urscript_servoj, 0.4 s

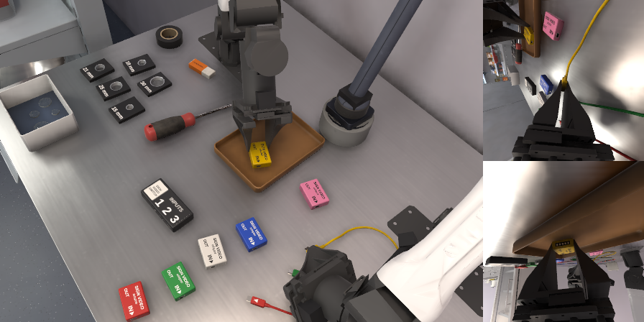R joints 64 -18 149 13 90 -2, 181 -55 19, 26 54 -80, -91 41 -2, 34. L joints -2 7 137 44 38 -8, 243 176 29, -5 -79 -61, 2 61 -80, 7. Camera 524 315 656, -38 -45 -81, -80 59 4
servoj([1.1185, -0.3154, 2.5979, 0.2184, 1.5714, -0.0354]) # right
rq_move(139) # right
servoj([-0.0355, 0.1286, 2.3830, 0.7660, 0.6580, -0.1455]) # left
rq_move(231) # left

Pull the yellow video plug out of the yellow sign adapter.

servoj([1.1306, -0.3154, 2.6120, 0.1842, 1.5955, -0.0239]) # right
rq_move(79) # right
servoj([-0.0242, 0.1615, 2.3831, 0.7422, 0.6713, -0.1504]) # left
rq_move(187) # left
